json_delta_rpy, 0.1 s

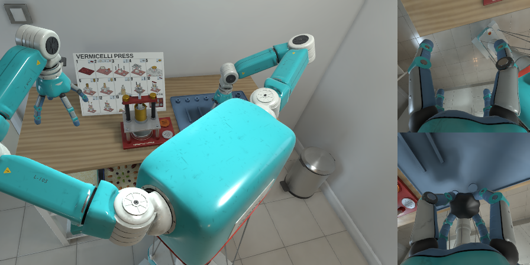R 279 -399 150, 1 0 -100, -99 17 -1, 47, tips 0 -28 122, 31 0 122, 0 32 123, -29 0 122. L 448 206 410, 0 0 -100, 0 -100 0, 126, tips 0 73 123, 73 0 123, 0 -73 123, -73 0 123. Base. Camera -186 401 973, 39 -56 -73, -73 -67 12

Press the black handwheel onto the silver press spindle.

{"right": {"position": {"x": 12.1, "y": 14.5, "z": 12.6}, "grip": 0.25}}
